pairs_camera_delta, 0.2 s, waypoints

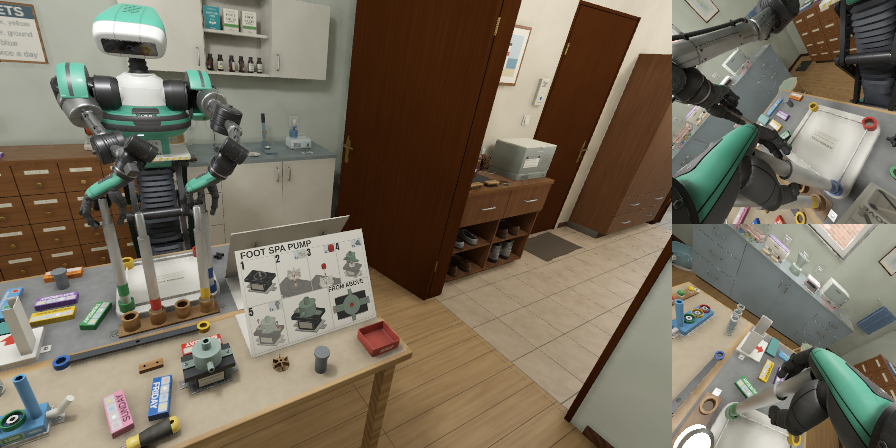R -618 -5 919, -9 90 43, -91 10 -40, 41, tips 15 19 124, 24 75 125, 7 75 125, -10 41 62, -22 39 55. L -406 -41 1032, -9 89 44, 99 6 9, 41, tips 14 -18 124, 24 -74 125, 6 -74 125, -10 -40 61, -21 -39 56. Base. Camera 772, 8 -89 -44

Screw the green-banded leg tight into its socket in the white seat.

R: position x=-1 y=+0 z=+0 rotation rx=+0.8 ry=-8.0 rz=-3.9 grip=-1 thumb thumb_x=+0 thumb_y=+0 thumb_z=+0 index index_x=+0 index_y=+0 index_z=+0 middle middle_x=+0 middle_y=+1 middle_z=+0 ring ring_x=+0 ring_y=+0 ring_z=+3 little little_x=+1 little_y=+0 little_z=+3 | L: position x=+0 y=+0 z=+0 rotation rx=+0.8 ry=-8.0 rz=-3.9 grip=-1 thumb thumb_x=+1 thumb_y=-1 thumb_z=+0 index index_x=+0 index_y=+0 index_z=+0 ring ring_x=+0 ring_y=+0 ring_z=+4 little little_x=+0 little_y=+1 little_z=+1 | base forward=+0 left=+0 turn_left=+0.0
